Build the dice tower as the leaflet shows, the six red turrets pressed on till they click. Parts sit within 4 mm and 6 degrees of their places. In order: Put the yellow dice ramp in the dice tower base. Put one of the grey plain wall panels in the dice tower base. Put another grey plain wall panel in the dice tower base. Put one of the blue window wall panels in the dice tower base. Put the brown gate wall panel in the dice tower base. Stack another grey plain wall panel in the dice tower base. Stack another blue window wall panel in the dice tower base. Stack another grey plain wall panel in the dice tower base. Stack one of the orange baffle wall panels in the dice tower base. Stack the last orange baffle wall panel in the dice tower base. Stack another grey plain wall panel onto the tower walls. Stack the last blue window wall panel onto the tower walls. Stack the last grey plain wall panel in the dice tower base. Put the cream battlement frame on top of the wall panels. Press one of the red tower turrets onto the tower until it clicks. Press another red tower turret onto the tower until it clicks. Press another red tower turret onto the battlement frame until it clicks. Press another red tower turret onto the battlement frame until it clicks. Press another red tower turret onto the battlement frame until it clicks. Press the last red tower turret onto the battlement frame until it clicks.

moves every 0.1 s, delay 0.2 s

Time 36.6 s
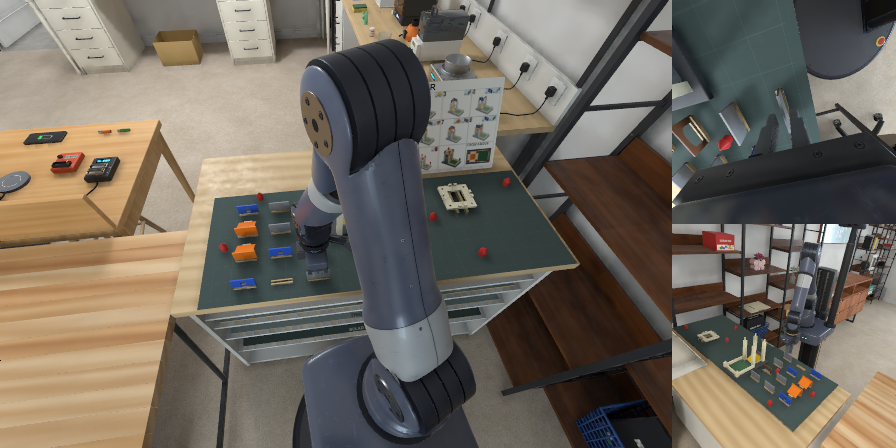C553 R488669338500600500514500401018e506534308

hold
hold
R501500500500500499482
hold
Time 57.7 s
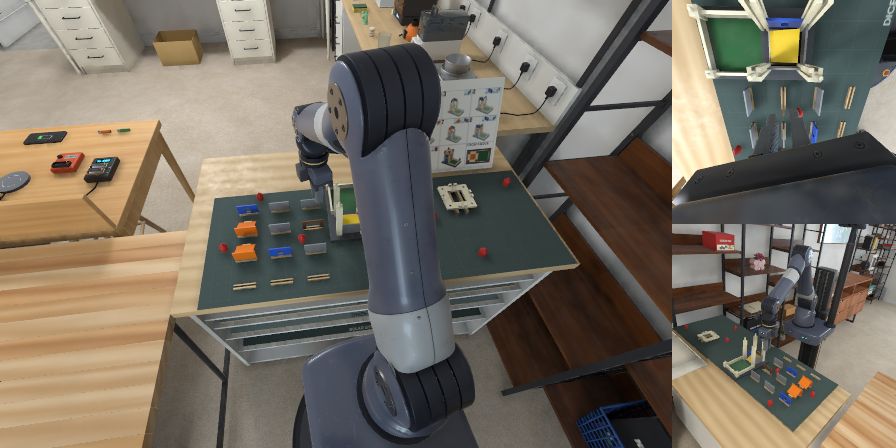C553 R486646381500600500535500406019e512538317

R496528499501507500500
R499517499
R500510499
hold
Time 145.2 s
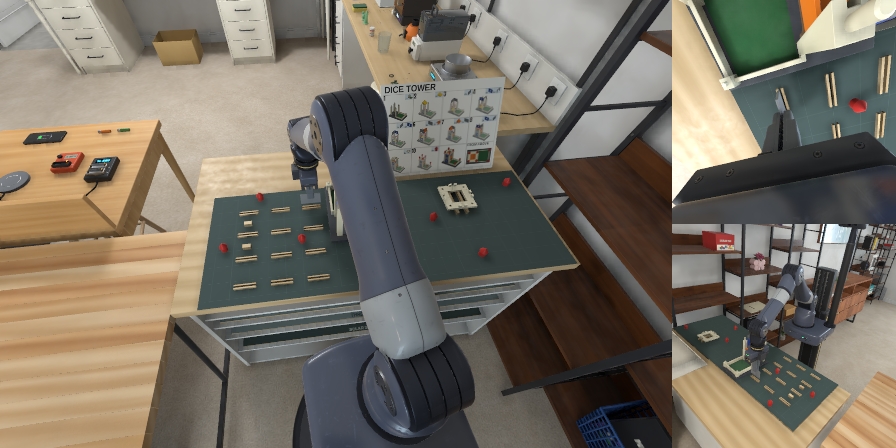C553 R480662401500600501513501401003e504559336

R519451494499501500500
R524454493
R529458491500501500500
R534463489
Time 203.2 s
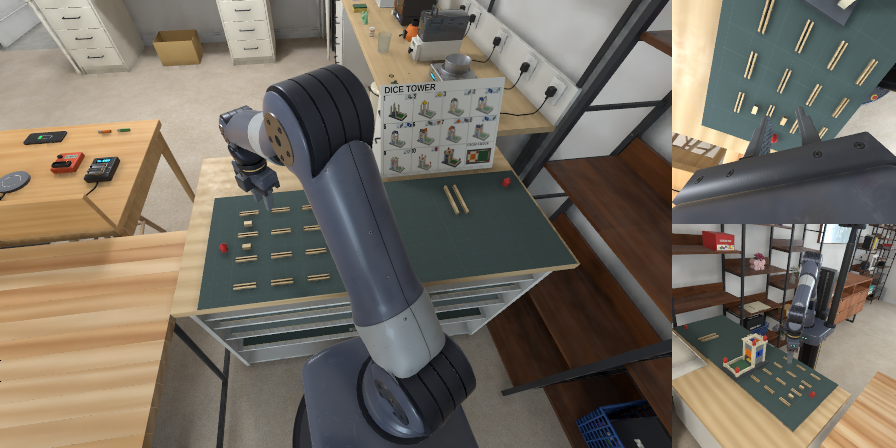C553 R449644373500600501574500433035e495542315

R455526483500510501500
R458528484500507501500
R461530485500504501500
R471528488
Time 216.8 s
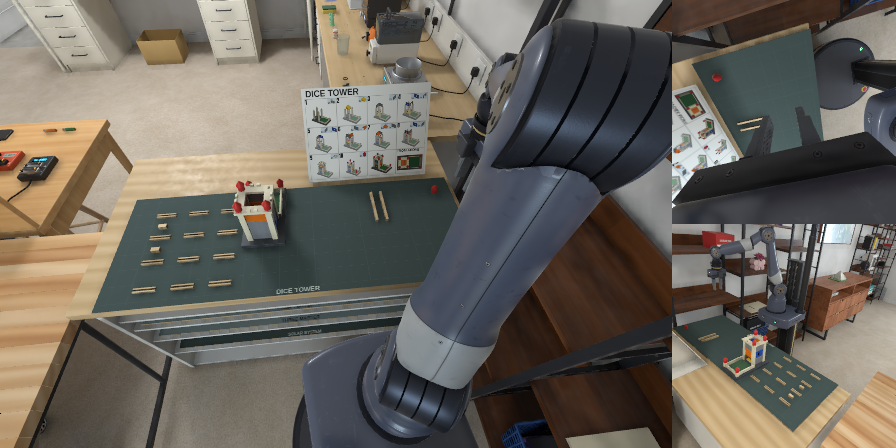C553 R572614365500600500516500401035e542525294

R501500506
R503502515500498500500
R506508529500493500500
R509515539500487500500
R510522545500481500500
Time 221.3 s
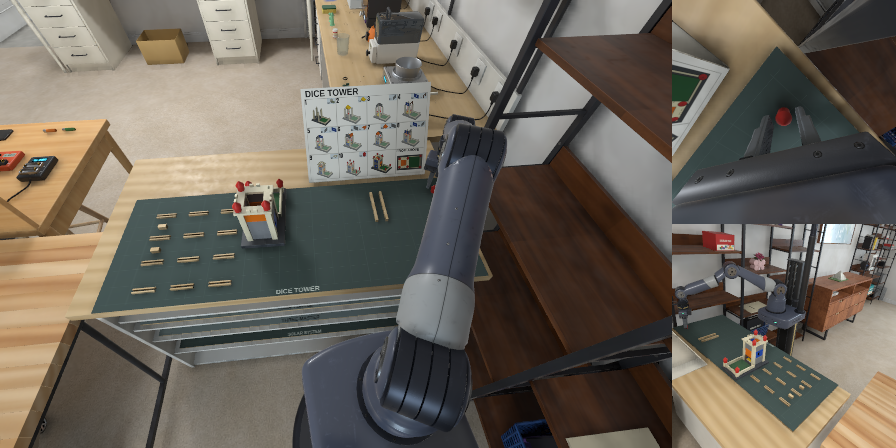C553 R583676420500600501591501459035e559581348

R500499499500500500465
hold
hold
hold
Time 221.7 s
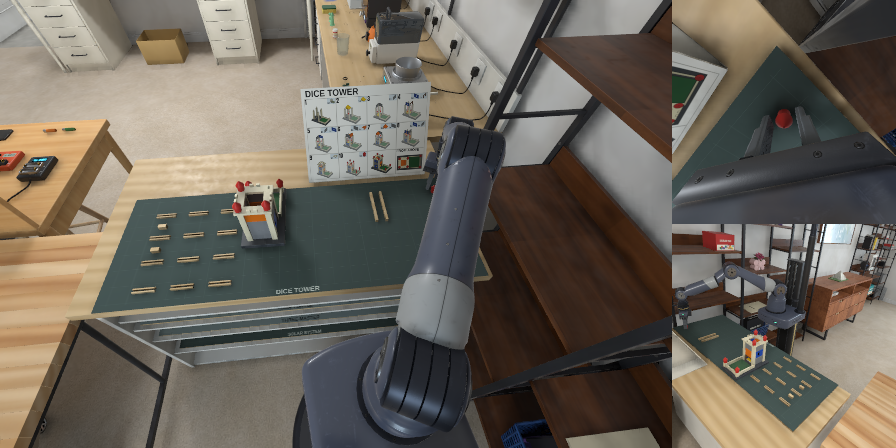C553 R583677420500600501591501459030e559582348

hold
hold
R500492499
R498485499
R488476496
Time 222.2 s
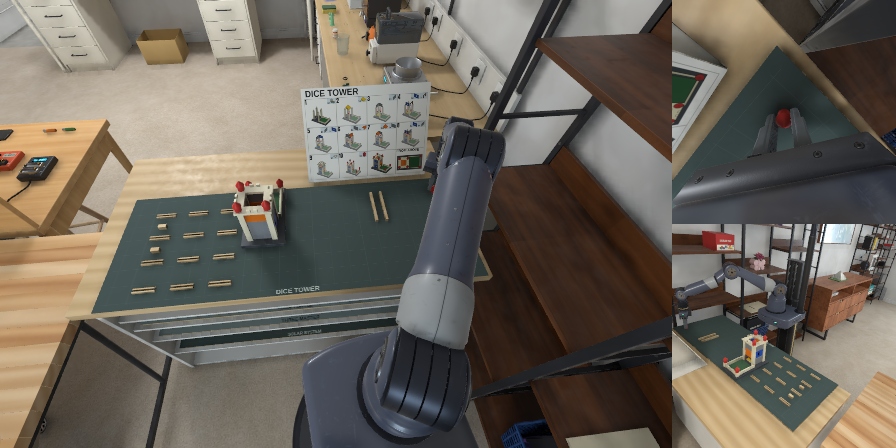C553 R583677420500600501591501459021e559582348

R476472493500499500500
R464468491500496499500
R458472489500494500500
R454475488500491500500
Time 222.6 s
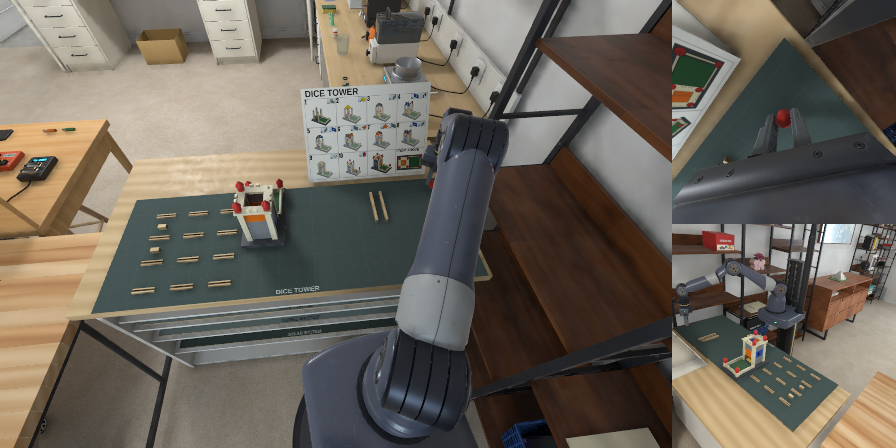C553 R578668419500600501591501459021e555573345

R453477488500488500500
R451477488500485500500
R452479487499484501500
R452481487499484501500
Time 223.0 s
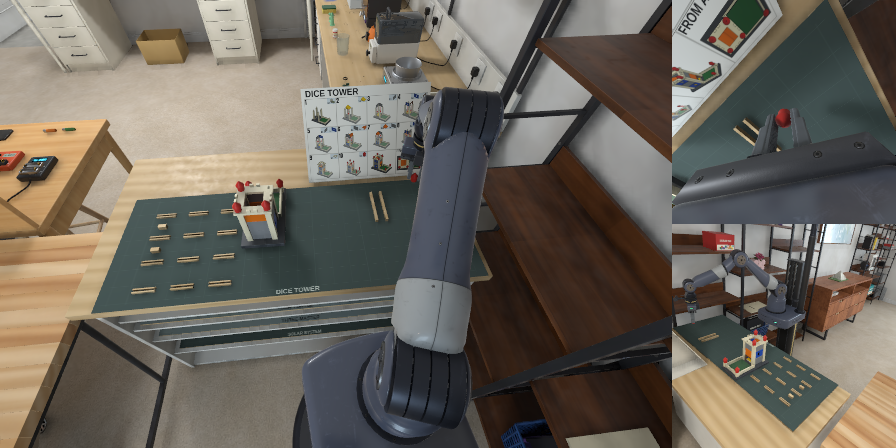C553 R558657414501600501596500472021e544559340

R450482487500484500500
R450482487500484500500
R450483487500484500500
R451484487500484500500
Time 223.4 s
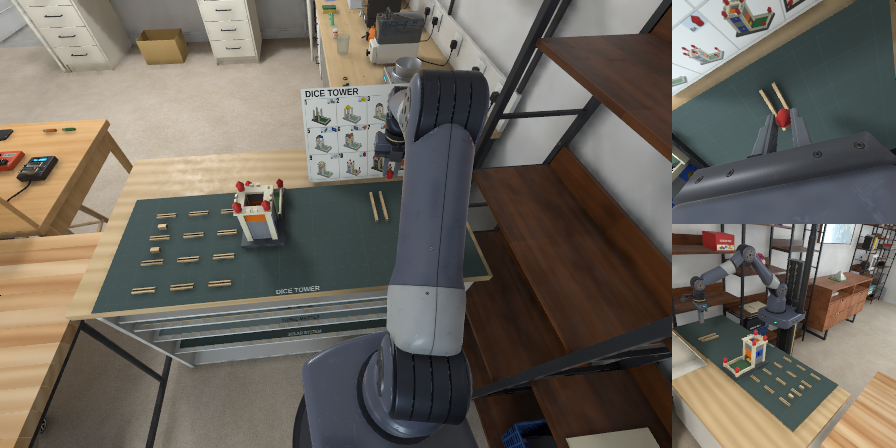C553 R537649409500600501600500496021e534551334

R450484487500484501500
R450485487500484501500
R449486487500484500500
R449487487500484500500
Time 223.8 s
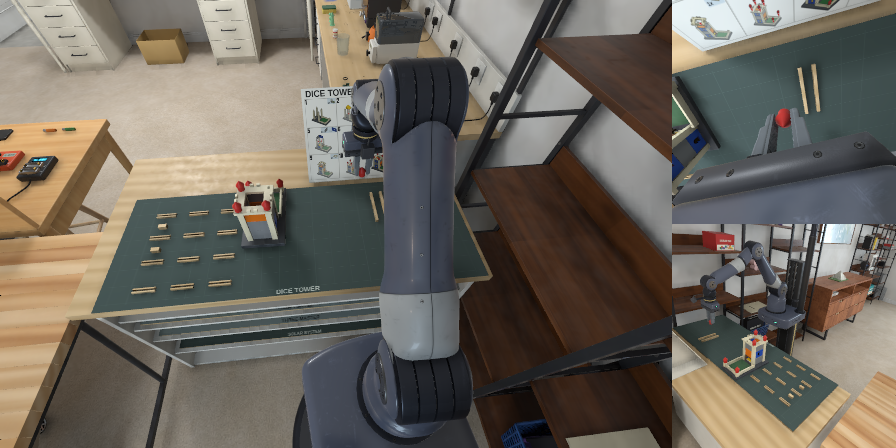C553 R515642403500600501598500520021e524545329

R450487487500484500500
R451489487499485500500
R450490487499487501500
R449491488500490501500
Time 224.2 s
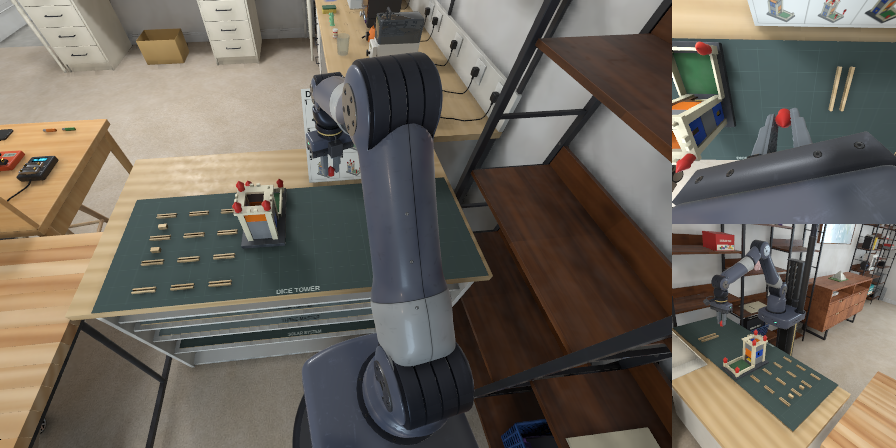C553 R493636398501600501590499543021e514542324

R449492487500493500500
R451495487
R454498488
R463503490
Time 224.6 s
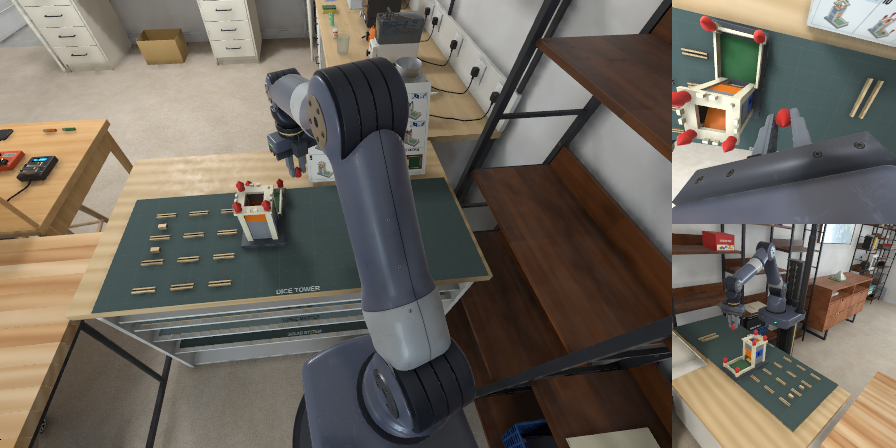C553 R471633392501600501582499557021e504544322

R475507493
R487507496
R496506498
R500502499
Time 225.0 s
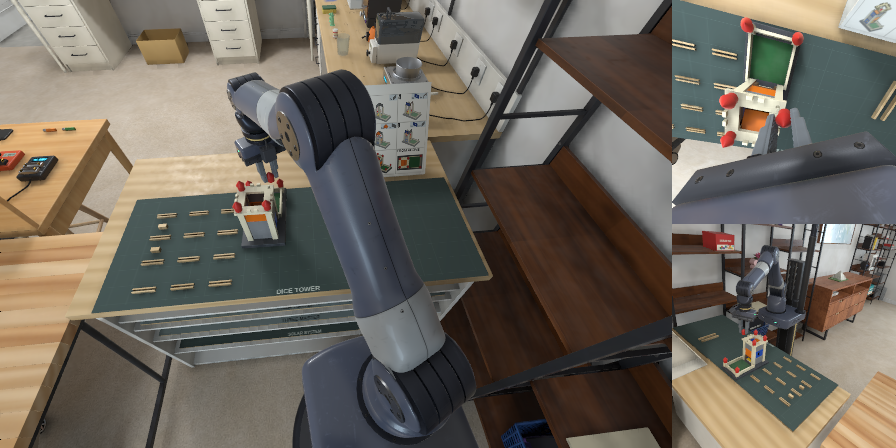C553 R454634388501600500582499557021e497547321

hold
hold
hold
hold
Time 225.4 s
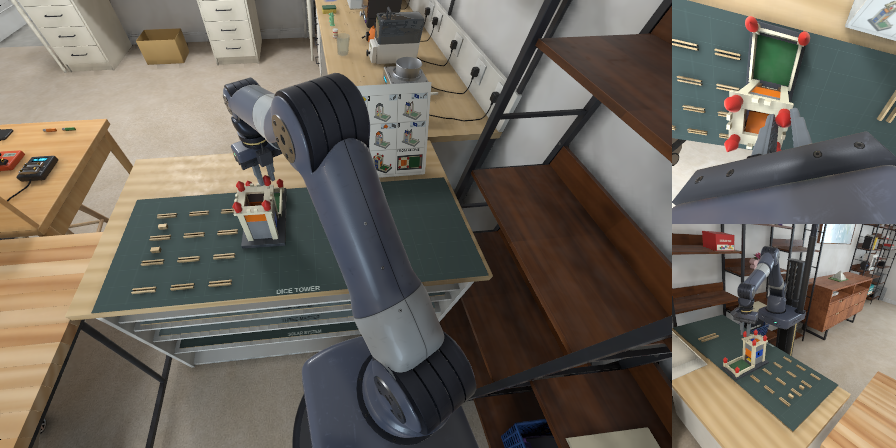C553 R453635388500600500582500557021e495548322

R503499500
hold
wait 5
R501503499501499501500
R500507498
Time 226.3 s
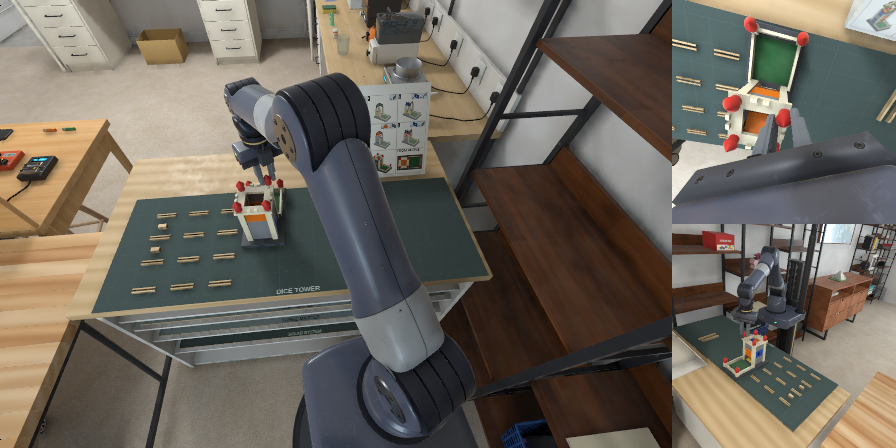C553 R453635388500600500582500557021e496548322

R501508498
R501509499
R501510499
R501509499
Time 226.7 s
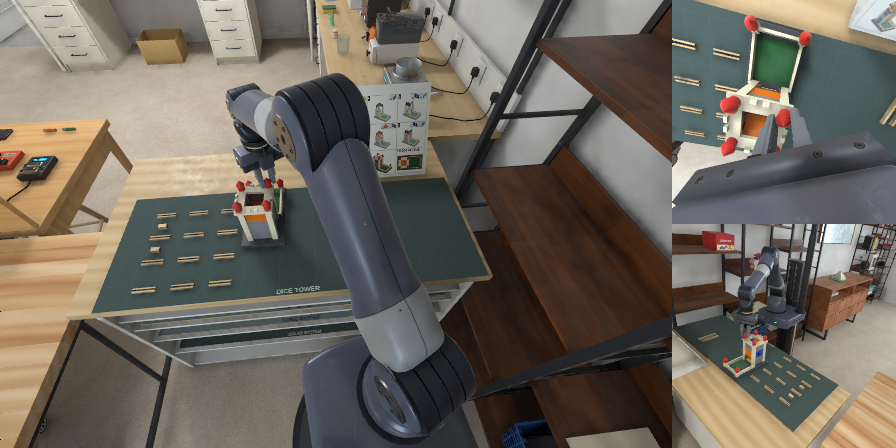C553 R453638388499600501581500558021e496548322

R501512499
R502513500
R502514500
hold
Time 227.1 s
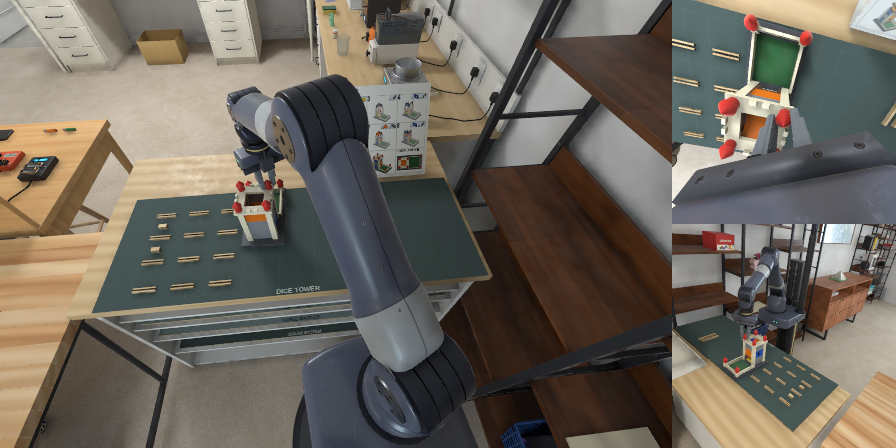C553 R453640388499600502581500558021e495548323

hold
R502508499
R502503499
R502500499
R501498499
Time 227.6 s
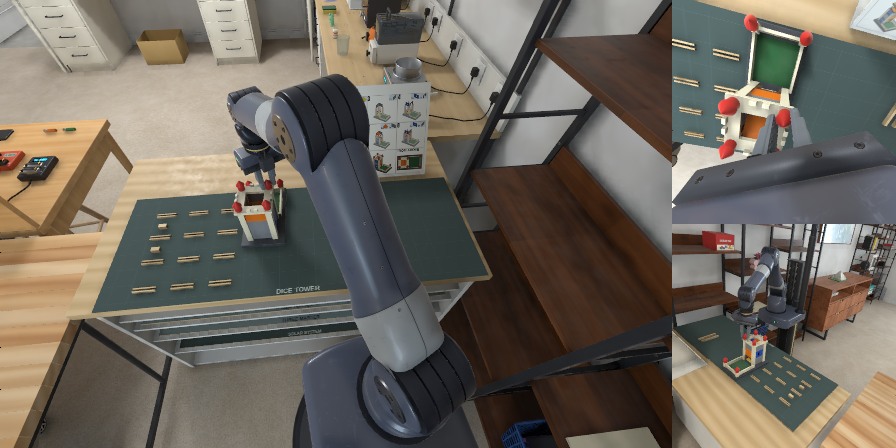C553 R453639388499600502581500558021e495548323

R501497499
hold
hold
R502497499500500500514
hold
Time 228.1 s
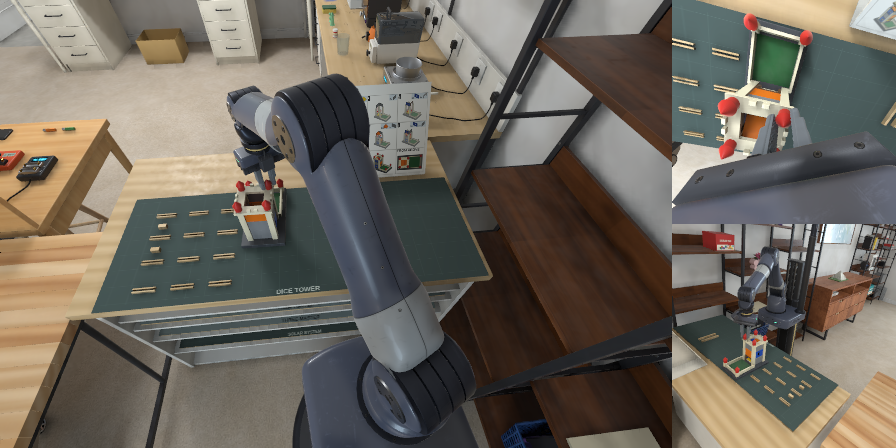C553 R453639388499600501581500558021e495548322

hold
hold
hold
hold
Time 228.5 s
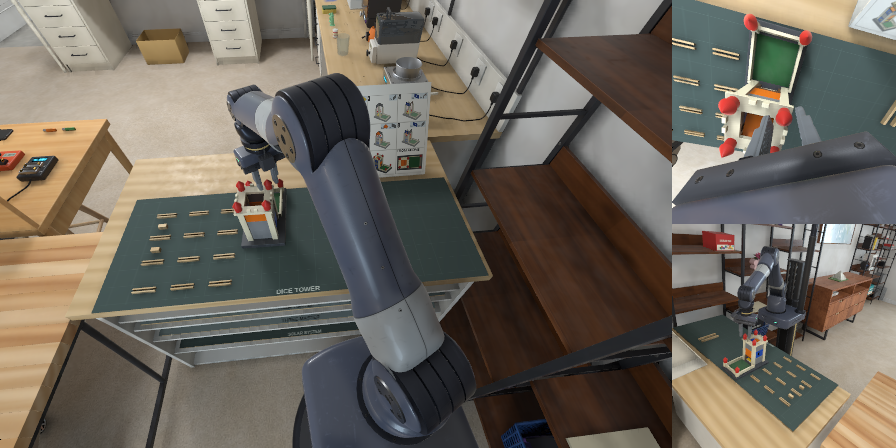C553 R453639388499600501581500558035e496548322

R501493499
R501485498
R502473493
R503464486500500500525
R506463474
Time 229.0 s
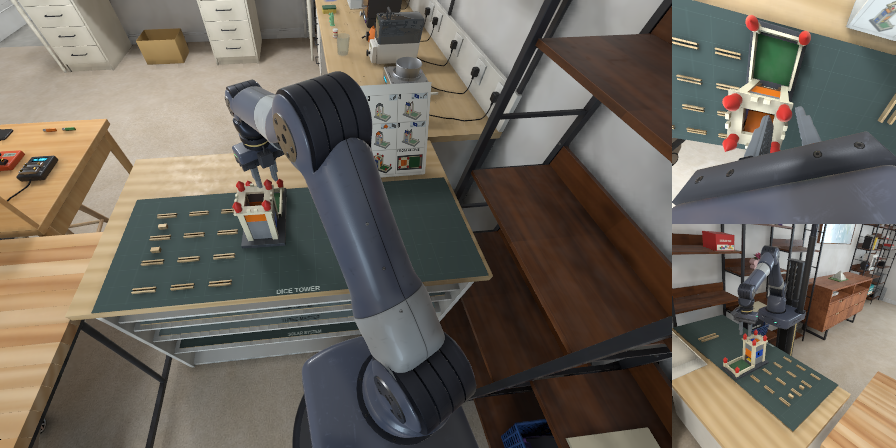C553 R453635387499600501581500558035e496547321

R509468463
R512474456
R514479452499500499500
R515485452
